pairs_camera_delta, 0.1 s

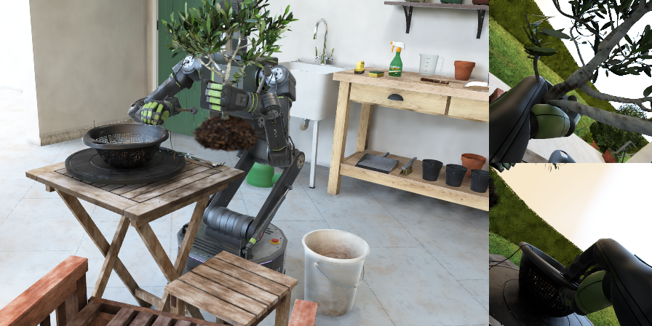R -324 -136 1733, -22 78 -59, -8 -61 -78, 9, tips 15 34 123, 21 52 125, 4 63 125, -13 60 121, -27 55 109. L -127 -222 1426, -96 -20 17, 19 -8 98, 0, tips 34 -66 101, 21 -42 64, 5 -40 63, -10 -37 58, -22 -38 56. Camera 1268, 6 -95 -31

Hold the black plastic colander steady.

R: position x=+0 y=+1 z=+1 rotation rx=+0.0 ry=+0.0 rz=-0.2 grip=-9 thumb thumb_x=+0 thumb_y=+7 thumb_z=-2 index index_x=+0 index_y=-5 index_z=-2 middle middle_x=+0 middle_y=-4 middle_z=-1 ring ring_x=+0 ring_y=-1 ring_z=-1 little little_x=+0 little_y=+0 little_z=+0 | L: position x=-42 y=-30 z=+23 rotation rx=-0.6 ry=+7.2 rz=+0.7 thumb thumb_x=+0 thumb_y=-1 thumb_z=+0 index index_x=+0 index_y=+0 index_z=+0 middle middle_x=+0 middle_y=+0 middle_z=+0 ring ring_x=+0 ring_y=-1 ring_z=+0 little little_x=+0 little_y=-3 little_z=-8
